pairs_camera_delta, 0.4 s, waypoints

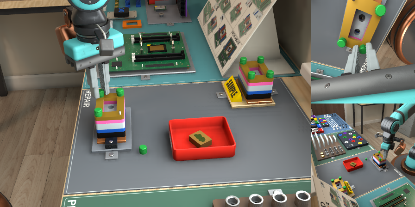R -118 -29 828, 3 84 54, -79 35 -50, 14. Camera 506, -3 -84 -55

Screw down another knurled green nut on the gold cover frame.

position x=+0 y=+0 z=+0 rotation rx=+1.9 ry=+49.3 rz=+32.0 grip=-14
